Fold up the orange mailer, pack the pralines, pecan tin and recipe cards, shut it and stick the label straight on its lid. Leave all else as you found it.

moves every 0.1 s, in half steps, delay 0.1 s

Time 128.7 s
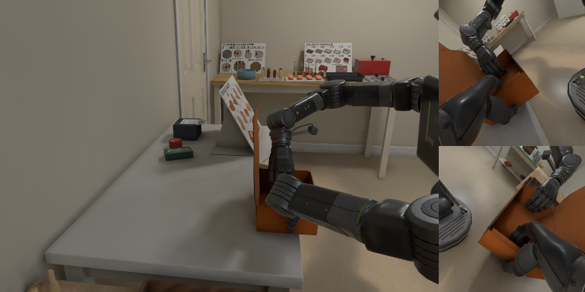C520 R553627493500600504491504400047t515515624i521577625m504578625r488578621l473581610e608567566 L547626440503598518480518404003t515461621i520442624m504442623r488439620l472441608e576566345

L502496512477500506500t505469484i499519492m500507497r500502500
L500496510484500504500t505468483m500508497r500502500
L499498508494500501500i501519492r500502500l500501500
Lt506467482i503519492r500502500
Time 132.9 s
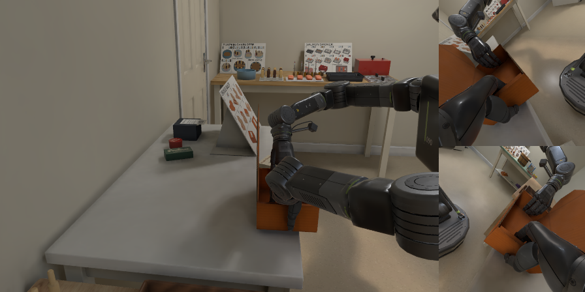C520 R555625497499600494493493400005t516531623i520551625m504551624r487550622l473551610e614568571 L547625442501600507479507402004t516463623i521443624m504444624r488444621l472442609e573561349

L504498497e498494502
Rt501517495i500488495m500493498r500497499
R502498502
hold
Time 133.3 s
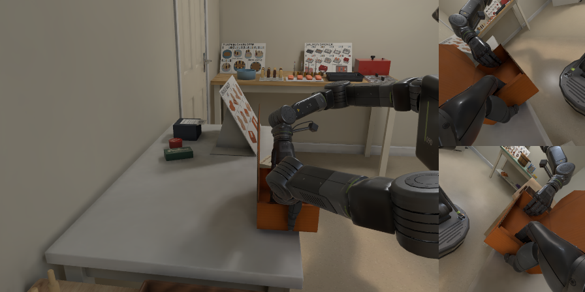C520 R556625497499600493493493400004t516531623i521550625m503550625r488549622l472549610e615568571 L547625442501600507479507402004t516463623i521443624m504443624r488444621l472442609e573560349

hold
R477498508 L474498502t501484494i499511496m501504498
R451498511500502500500 L448498506
R433498512 L429500509500502500500
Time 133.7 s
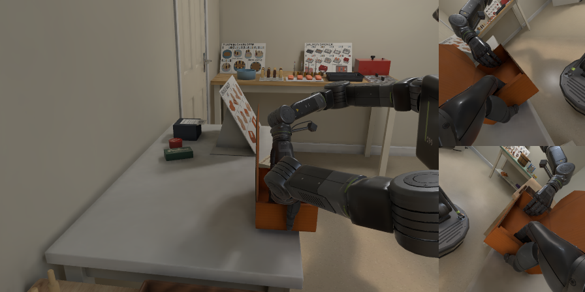C520 R552624498499600493493493400004t516531624i522550625m503549626r487549622l473549610e613568570 L543625442501600507479507402004t516462623i521443625m504443624r488443621l472442609e572561351

R431500512 L429500509
R431498512500502500500 L428498507
R433498514 L430496508
R433498512 L430498508498502502500
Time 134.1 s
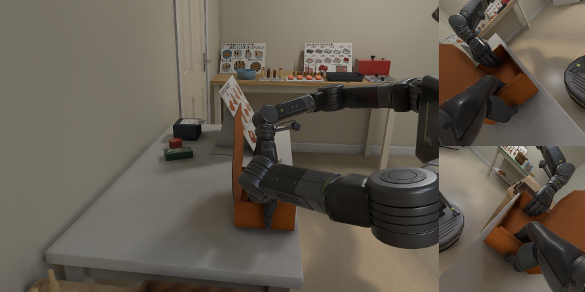C520 R539624500500600493492493401004t516531624i522550625m503549626r487549622l473549610e605570563 L529625444502600507478508403004t516462623i521443625m504443624r488443621l472442609e567563359

R431498512502502502500 L430498508
R431498512t501518494i497488495m501493496 L429498509
R437498511 L432498508
R459498508500502500500 L456498505
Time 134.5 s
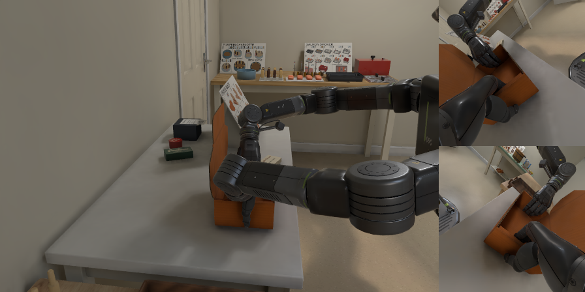C520 R526625502500600493492493401004t516531624i520550625m503549625r487549622l473549610e597570554 L516625447502600507477507403004t516462623i521443625m504443624r488443621l472442609e563565371

L482498501
R500498502
hold
hold
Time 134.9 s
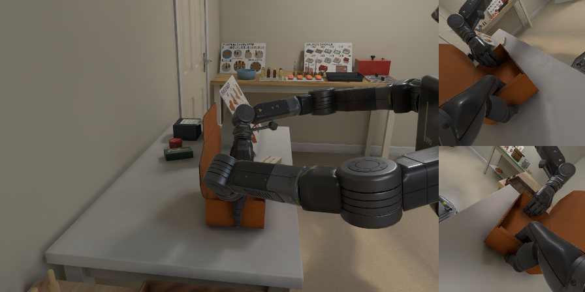C520 R523624502500600493491493401004t516531624i519550625m503549625r487549622l473549610e595570553 L513625447501600507477507403004t516462623i521443625m504443624r488443621l472442609e563565373

R502500502 L500494500500500500500t500492497i500506498m500502499r499500500
R502502502 L499492504t500501500i500501500m500501500r500501500
R502504502 L499490508i500499500m500499500r500499500l500499500
R502506502 L501486510t500501500i500498500m500498500r501498500l500498500
L501472508t500501500i500497500m500497500r500496500l500497500
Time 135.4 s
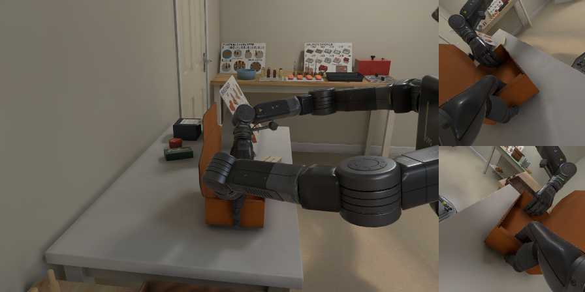C520 R523625503500600493491493401004t516530624i519550625m503549625r487549622l473549610e595570553 L513624448501600507477507403008t516465624i521442625m504443624r488443621l472442609e562565374

L503456504502502500500t500501499i500497500m500496500r500496500l500496500
Rt500518494r500499500 L502448502t500508500i500491501m500491501r500490500l499489500
L502448500502500500500t499511500i500491501m500491501r500490501l499488500
L500464500t499511500m500492501l500491500
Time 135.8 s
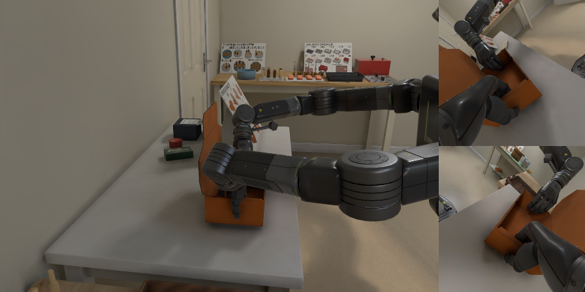C520 R523625503500600493491493401004t515530624i519549625m503549625r487548622l473549610e595570552 L513617449502600508476508403020t516471624i521436625m504436625r488436621l472434609e562561374

L502484498502500500500t499505500
Lt499500500i500499500
hold
Li500499500
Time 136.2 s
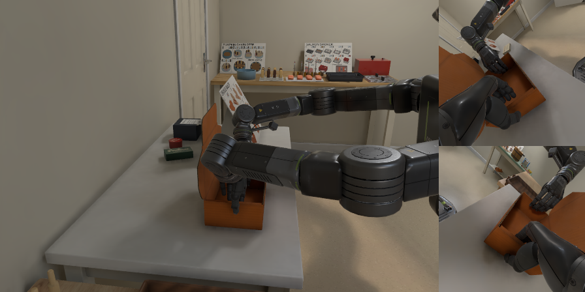C520 R523625503500600493491493401004t515530624i519550625m503549625r487549622l473549610e595570552 L513613449502600509477509403032t515477624i521431626m504430625r488430622l472428609e562560373

L502486502
L502464502500498500500
L502444500502488502500r499499500
L506434499504476501500
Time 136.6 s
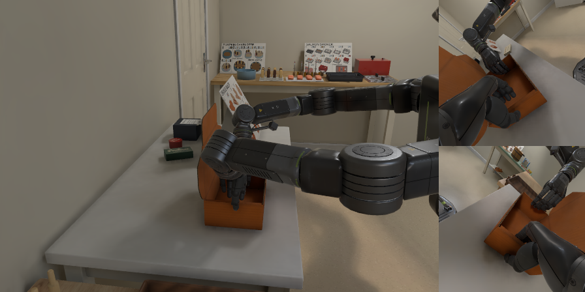C520 R523625503500600493491493401004t515530624i519550625m503549625r487549622l473549610e595570553 L513608449501600509479509403031t515477624i521430626m504430625r488430622l472428609e562557372

L508434497506466501500
L510438499506462501500
L510440499506460501500
L510440500509460503500
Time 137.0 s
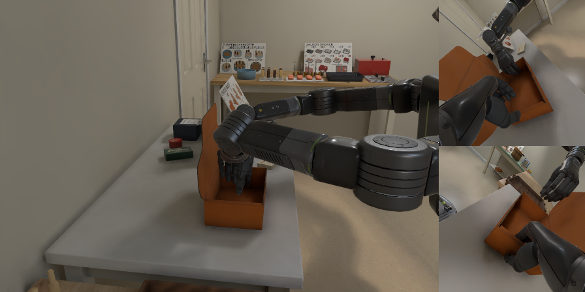C520 R523625503500600493491493401004t515530624i519550625m503549625r487549622l473549610e595570553 L514596449498599513503513401031t515477624i521430626m504430625r487429622l472428609e566550362

L510440499509460503500
L510440499509460503500e525446464
L512442500508460501500
L512442500508460501500
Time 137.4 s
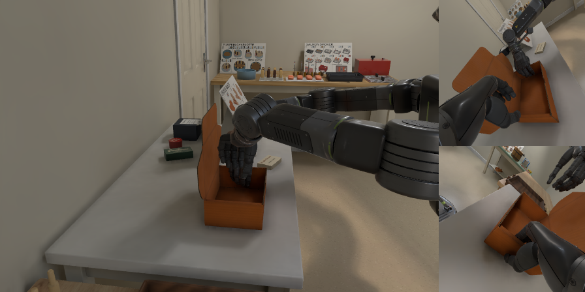C520 R523625503500600493491493401004t515530624i519550625m503549625r487549622l473549610e595570553 L516585448492598517528518406031t515477624i521430626m504430625r487429622l472428609e570540355

L515446508506466501500e527420492
L511454504506472501500e535380515
L511462504504476501500e542360536
L506462497504474501500e552358551
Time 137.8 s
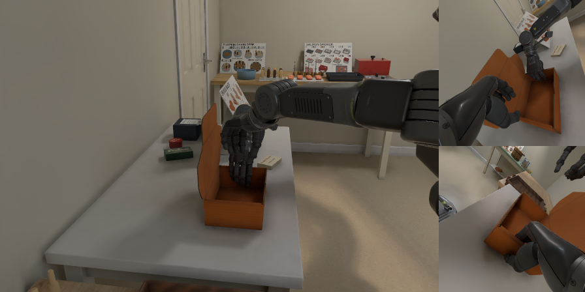C520 R523625503500600493491493401004t515530624i519550625m503549625r487549622l473549610e595570552 L518577449488597519547523414031t515476624i521430626m504430625r487429622l472428609e577520356

L506454497504468501500e563360567
L501450494506466501500e563380569
Rt499518495m501492496r500499500 L501464494504476501500e544426548
L501484496e517472522
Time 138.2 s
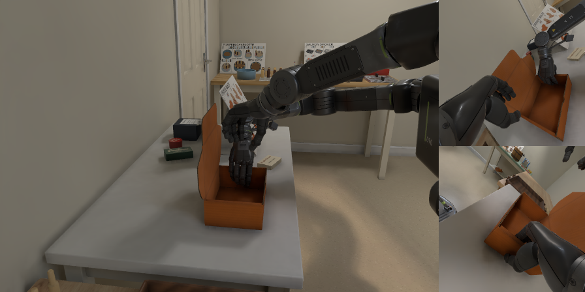C520 R523625503499600493491493401004t515530624i519550625m503549625r487549622l473549610e595570552 L518568449483597520562526426031t515476624i521430626m504430625r487429622l472428609e588498367

hold
hold
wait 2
L502498502
L501494510502502502500
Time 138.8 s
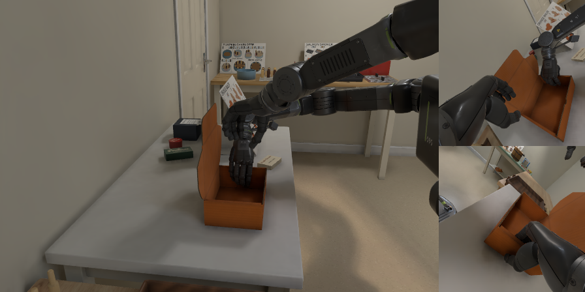C520 R523625503500600493491493401004t515530624i519550625m503549625r487549622l473549610e595570552 L518568448483597520562526426031t515476624i521430626m504430625r487429622l472428609e588497368

L498484529507506507500
L496470555514510514500
L494454584523514521500
L494436608532516527500
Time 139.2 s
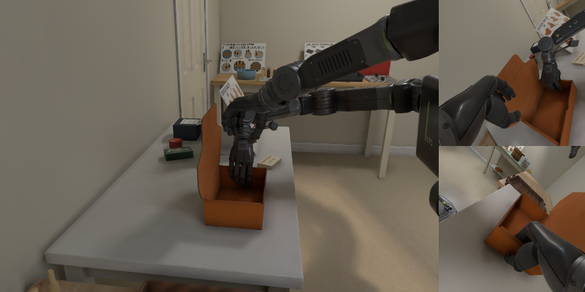C520 R523625503500600493491493401004t515530624i519550625m503549625r487549622l473549610e595570552 L517565456479594527557534425031t515476624i521430626m504430625r487429622l472428609e586499369

L494418620538516535500e466526527
L491400627545510542500e460532532
L485388617549498543500e457538535
L479380602551488541500e453548535
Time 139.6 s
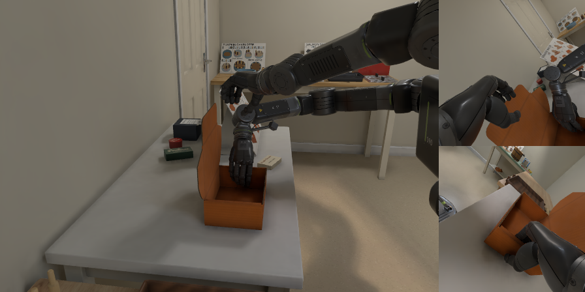C520 R523625503500600493491493401004t515530624i519550625m503549625r487549622l473549610e595570552 L515548480462577551540563434031t515476624i521430626m504430625r487429622l472428609e579504376

L471382579550474535500e453554537
L463394550544460526500e453560537
L455416521536448513500e453566539
L448446492524442498500e455570539
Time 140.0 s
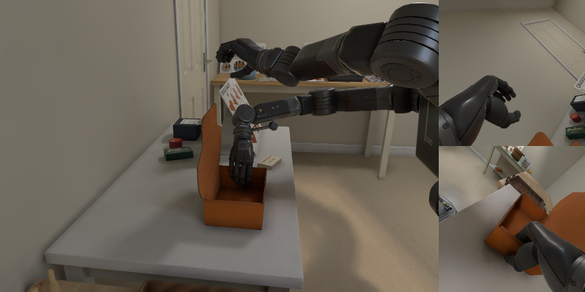C520 R523625503500600493491493401004t515530624i519550625m503549625r487549622l473549610e595570552 L508526494438550561534587464031t515476624i521430626m504430625r487429622l472428609e571514383

L447486472512440484500e461570538
L453520458501440469500e467566539
L469550454490448459500e473564534
L485568454482458450500e476558530
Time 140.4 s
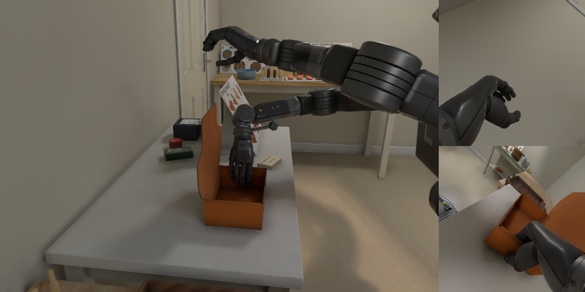C520 R523625503500600493491493401004t515530624i519550625m503549625r487549622l473549610e595570552 L498524488425555537554583486031t514476624i521430626m504430625r487429622l472428609e564526390

L500578458478470449500e482556527
L513576464476480449500e486548526
L520568473477490455500e489542522
L521552481482496462500e493530519
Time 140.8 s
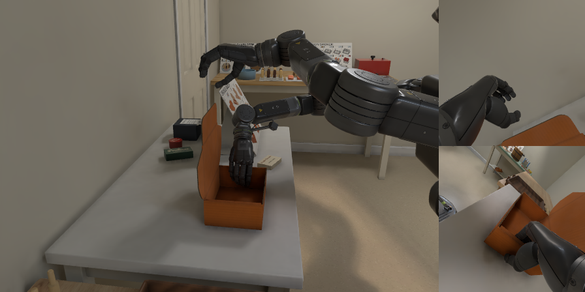C520 R523625503500600493491493401004t515530624i519550625m503549625r487549622l473549610e595570553 L499540480444581515581558488031t515476624i521430626m504430625r487429622l472428609e562536395

L518536487488498473500e496520513
L513520492492500485500e499510504
Le499506504
hold
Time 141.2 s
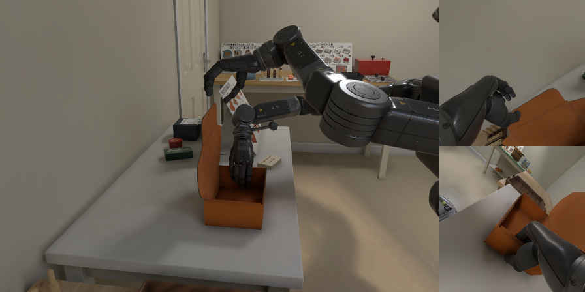C520 R523625503500600493491493401004t515530624i519550625m503549625r487549622l473549610e595570553 L502547478457590507589543485031t515476624i521430626m504430625r487429622l472428609e561539396

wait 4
L502496498
Rt499518494m502492495
hold
hold
L478518501502498500500
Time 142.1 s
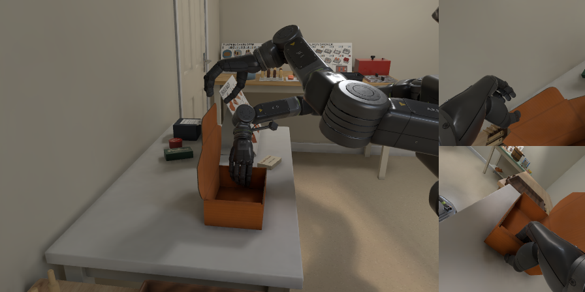C520 R523625503500600493491493401004t515530624i519550625m503549625r487549622l473549610e595570553 L502547477457590507589543485031t515476624i521430626m504430625r487429622l472428609e561539396

L460536504
L462536504
hold
hold
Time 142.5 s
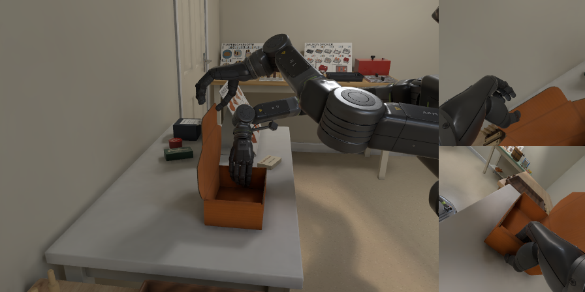C520 R523625503500600493491493401004t515530624i519550625m503549625r487549622l473549610e595570553 L496552478458590507589543486031t515476624i521430626m504430625r487429622l472428609e560542398

L504498499
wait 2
Rt498518494r500500501
hold
L502500500
hold
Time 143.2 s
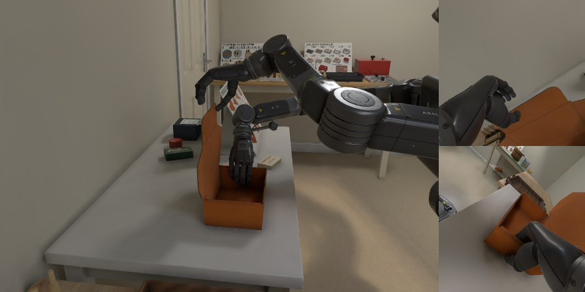C520 R523625503500600493491493401004t515530624i519550625m503549625r487549623l473549610e595570553 L496552478457590507589543486031t515476624i521430626m504430625r487429622l472428609e560542398

hold
Rr500499499
hold
L500508498
L496526499500500498500
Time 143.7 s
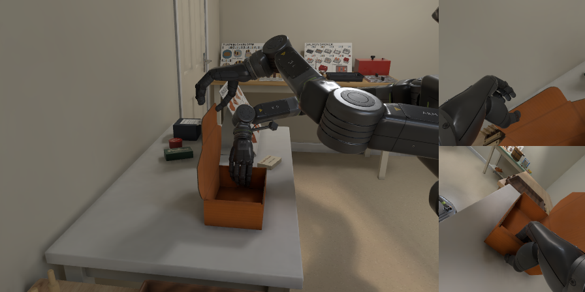C520 R523625503500600493491493401004t514530624i519550625m503549625r487549623l473549610e595570553 L496553479457590507589543486031t515476624i521430626m504430625r487429622l472428609e560543398

L492542499499502496500
L492550499499502494500e498520498
L494540499499502494500
L498522498
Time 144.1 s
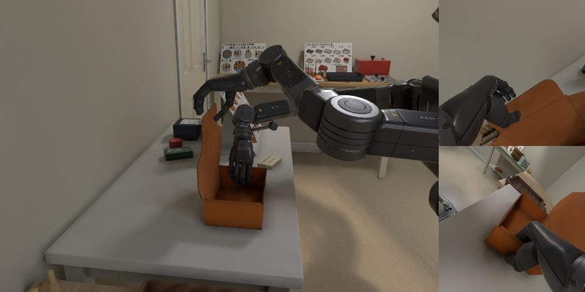C520 R523625503500600493491493401004t514530624i519550625m503549625r487549623l473549610e595570552 L495562479460592507590540485031t515476624i521430626m504430625r487429622l472428609e560546397

hold
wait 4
L500496498
hold
hold
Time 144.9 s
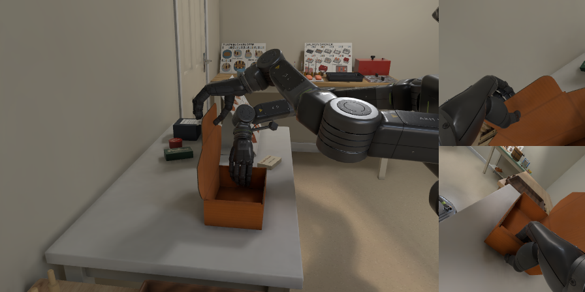C520 R523625503500600493491493401004t514530624i519550625m503549625r487549623l473549610e595570552 L494562479461592507590540484031t515476624i521430626m504430625r487429622l472428609e560547398

hold
Rt499516495 Lt500498501i500504500m500503500r500503500l500503500
Rt498515496i501490496 Lt500496501i500506500m500505500r500506500l500505500
Rt498514496m502493496 Lt500495500i500507500m500505500l500505500
Ri500491496 Lt500494500i500507500m500505500r500506500l500505500
Rt498513496i499493497 Lt500494500i500507500m500505500r500506500l500505500
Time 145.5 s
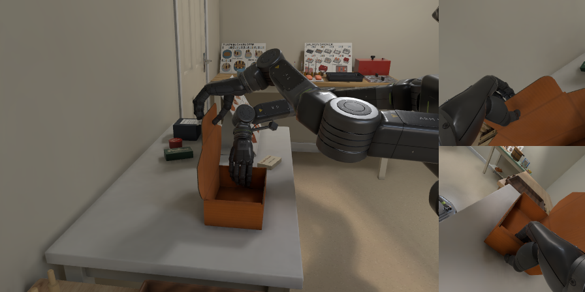C520 R523625503500600493491493401004t515530624i522550625m504549625r487549623l473549610e595570552 L494562479461592507590540484022t515473625i521436626m504435625r487435622l472433609e560547398

Li500507500m500505500r500506500l500505500
Lt500495500i500507500m500505500r500506500l500505500
Lt500494500i500507500m500505500r500506500l500505500
Lt500494500i500506500m500505500r500506500l500505500
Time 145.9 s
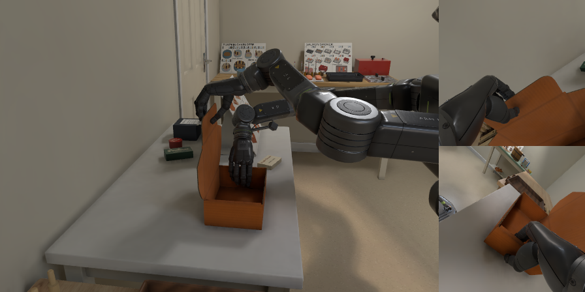C520 R523625503499600493491493401004t515530624i521550625m505549625r487549623l473549610e595570552 L494562479461592507590540484009t515467625i521444626m504441626r487442622l472439609e560547398

Lt500494500m500505500r500506500l500505500
L502498498t500498499m500506500l500505500
Lt501493498i500506498m500501499r501505499l500507500
Lt501487496i499508498m500500499r501505499l500507500
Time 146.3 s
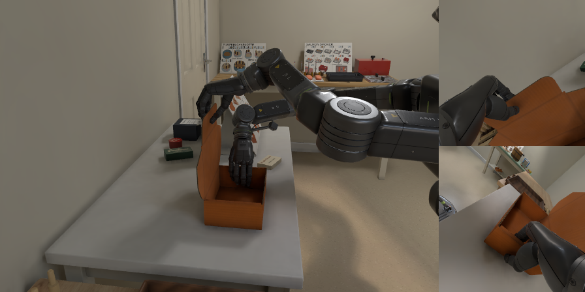C520 R523625503499600493491493401004t515530624i521550625m505549625r487549623l473549610e595570552 L494562479461592507591539484004t515466626i521448626m504447626r487448622l472445609e560547398

Lt502481494i499509497m500500498l501501500
Rt498512497 Lt502478493m500502499r500502499l501502499
Lt502480493r500502499l502503499
Lr500503498l501502499
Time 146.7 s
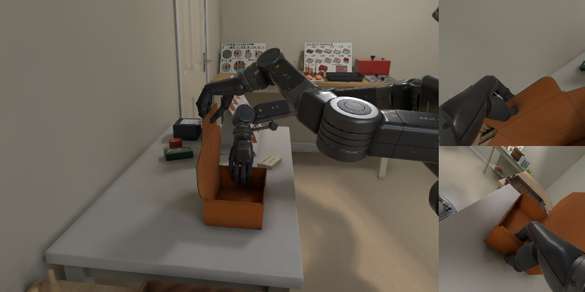C520 R523625503499600493491493401004t515530624i521550625m505549625r487549623l473549610e595570552 L494562479461592507591539484001t515465625i521450626m504448624r487450622l472447610e560547398

hold
Ll501502499
hold
Rt499512496r501498499 L506498497501498510500
L518502495504498526500
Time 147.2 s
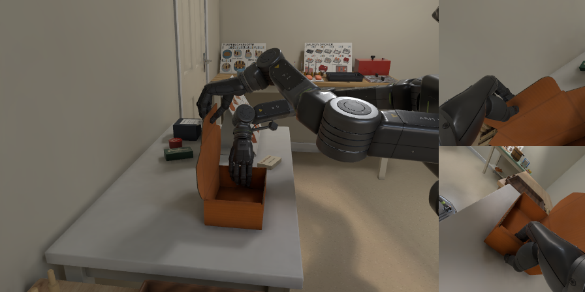C520 R523625503499600493491493401004t515530624i521550625m505549625r487549623l473549610e595570552 L495562479460592507590540484001t515465625i521450625m504449624r487450622l472447610e560547397

L525504492508500537500
L529506492509500543500
L527508492509500543500
L527510494507498544500e500530476
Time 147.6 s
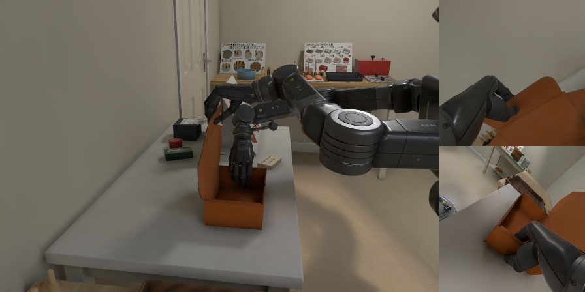C520 R523625503499600493491493401004t515530624i521550625m505549625r487548623l473549610e595570552 L499563478439578511577562486001t515466625i521450626m504449624r487450622l472447610e560552391

L525512492507498544500e501530480
Rt499512497m499494497 L523516494509498545500e500534490
L521518493509500545500
L521520493509500543500
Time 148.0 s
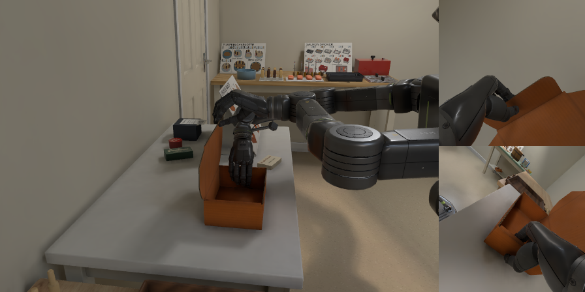C520 R523625503499600493491493401004t515530624i521550625m504549625r487548623l473549610e595570552 L503564477419557515557582490001t515465625i521450626m504449624r487450622l472447610e560558388

L519522493507500544500
Rm501495498 L519528495509498543500
L519538495509498543500t501482494i499506498r501503499e505546509
L518546495508500541500e506546513
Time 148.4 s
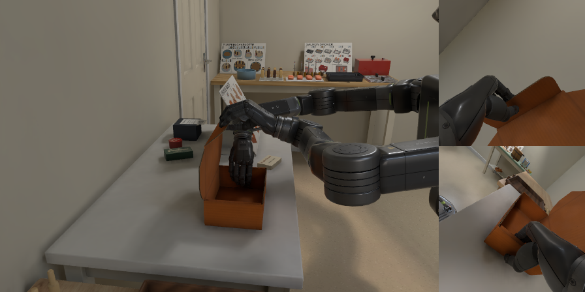C520 R523625503499600493491493401004t515530624i521550625m503549625r487548623l473549610e595570552 L506568477407533517532595495000t515464625i521450626m504448624r487449622l472447610e560566388

L512558496505500536500e508546515
L504570497504500526500i500507497m500501499r501505498l501502499e509550519
L498564498504500514500
L496542499
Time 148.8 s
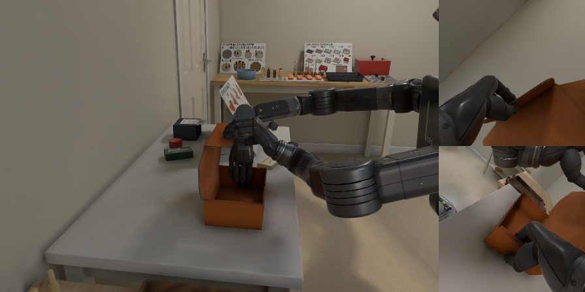C520 R523625503499600493491493401004t515530624i521550625m503549625r487548623l473549610e595570552 L508577476402513518513599498000t515462624i522447626m504446624r487448623l473449609e562574391

Lt500487495i498511496m500504498l499499500
L498516498499500496500
hold
L498514498t500487496r502508496
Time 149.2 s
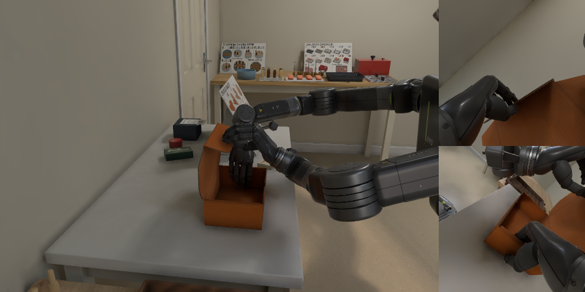C520 R523625503499600493491493401004t515530624i521550625m503549625r487548623l473549610e595570552 L508578476402511518511599498001t515461624i521446627m504445625r486447623l473448609e562575392

hold
R500498498500500500500
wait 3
Rt500511497 L502494498t500490497i500511497r502507497
Rt500504499i500497499m500498499r500499500 L506472497499500492500t500496499i500504499m500502499r501503499
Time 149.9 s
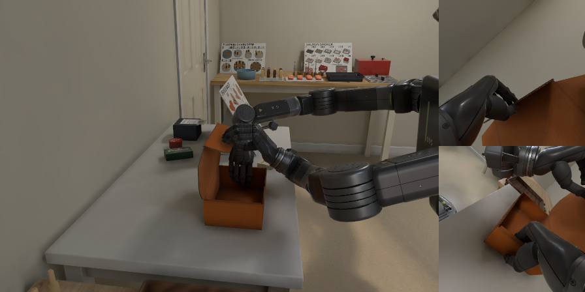C520 R523625503499600493491493401004t515530624i521550625m503549625r487548623l473549610e595570552 L508578476402512518512599498001t514461624i521446627m504445625r487447623l472448609e562575391

Rt500499500i500501500m500501500r500501500 L500454498497500482500t500501500i500499500m500499500r500499500
R502496500l500501500 L498444498496500470500t500501500m500497501r499498500l500499500e491456483
R504478499t499498500i500502500m500502500r500503500l500503500 L516442496495500468500t500502500i500495501m500496501r499497500l500497500e493454483
R506456499t500498500i500502500m500503500r500503500l500504500 L543444491496500470500t500502499i500492501m500496500r500497500e495458482
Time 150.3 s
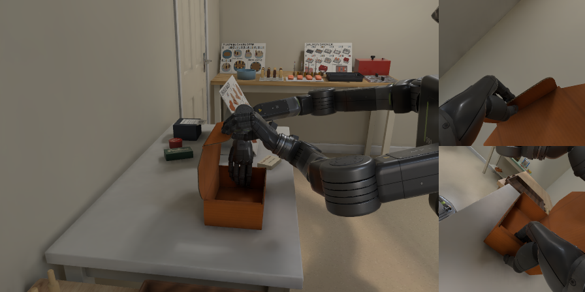C520 R523624503500600493491493401008t516528624i521552625m503550626r487550623l473550610e595570553 L508569476405527517527596496003t514464625i521447626m504444625r487446622l472446609e561568388

R504438499t500496500i500505500m500505500r500505500l500505500 L559446489496500472500t500504500i500492500m500495500r500494500l500496500e496462486
R504432497t500492500i500517501m500515500r500513499l499514500 L561446489496500470500t501509500i500487500m500492500r501492499l500490500
R502432498t500491500i500517500r500516499l499516500 L555450490495498464500t501507500i500489499m500494500r501491499
R502436498t500495500m501514500l500512500 L549458491492498463500t501504500i500494499l500492500
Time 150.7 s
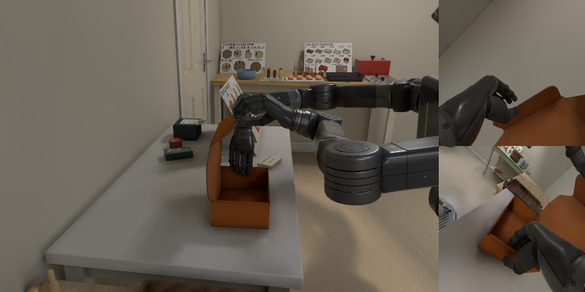C520 R523612503499600493491493401028t515521624i521565626m503563625r487561622l472563610e595564554 L519560474413546516545589493020t515471624i521435627m504436625r487437622l473438609e560561386

R502458498t499500500r500509500l501508500 L533474493494500475500r500497500l500495500
Rt500503500l501506500 L518488495i500502499
Rt500505500
hold
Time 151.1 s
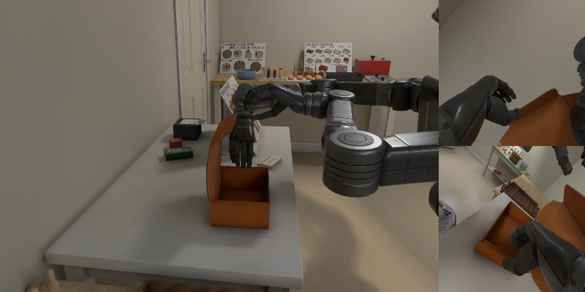C520 R523607503499600493491493401034t515521624i521570625m504570625r487570622l473572610e595562555 L523557474418556515555583490021t515472624i521435625m504435625r487434622l473433609e560558387

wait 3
R502496498
hold
hold
Rt500494500i500506500m500506500r500506500l500506499 L508472460498502488500e504478461
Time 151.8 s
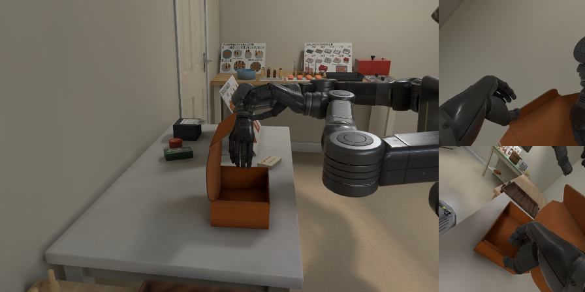C520 R523607503499600493491493401031t515524624i521570625m504570625r487570622l473573610e595562555 L523557474418556515555583491021t515472624i521435625m504435625r487434622l473433609e560558387

Rt500488500i500511500m500511500r500512500l500511500 L514446421495504479500e511462424
Rt500483500i500516500m500516500r501514500l500516499 L516426392494504473500e519448400
Rt500482500i500517500m500517500r501516500l500516498 L518430392494504471500e526454403
Rt500482500i500518500m500518500r500517500l500515496 L517430396494504471500e531456412
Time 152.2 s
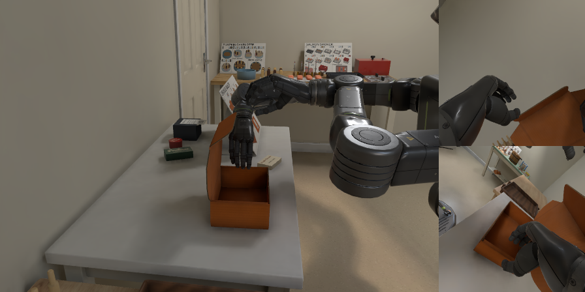C520 R523607503499600493491493401057t515511624i521583626m504583626r488583622l473586609e595562555 L526549459427567514565575487021t515472624i521435625m504435625r487434622l473433609e563550371

Rt500487500r500514500 L516434405494504473500e534460418
L511456436495502482500
L506478471
hold
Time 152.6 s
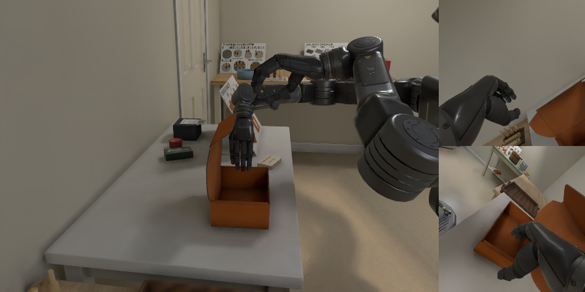C520 R523607503499600493491493401088t515495624i521598626m504598626r488599622l473598605e595562554 L528539444438577513575564483021t515472624i521435625m504435625r487434622l473433609e567545359

R502498500
L502498502500500500500
R520484497
R546462495
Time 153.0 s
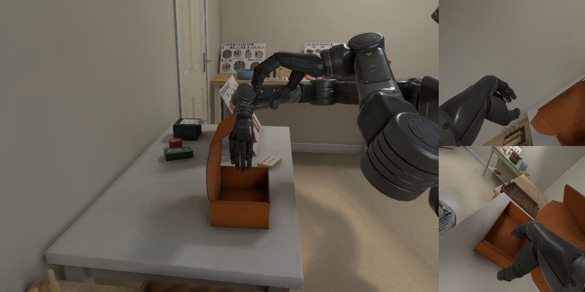C520 R523607503500600493491493401088t515495624i521598626m504598626r488599622l473598605e596562555 L528539444438577513575563483021t515472624i521435625m504435625r487434622l473433609e567545359

R570440492
R579432490 L504498499
R581432490
R580434492
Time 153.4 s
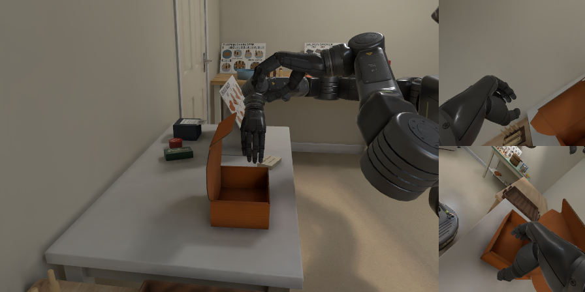C520 R536596501499600493491493401088t515495624i521598626m504598626r488599622l473598605e604557565 L528538444438577513575563483021t515472624i521435625m504435625r487434622l473433609e567545359

R579432490
R579432490
R564446492
R536470497
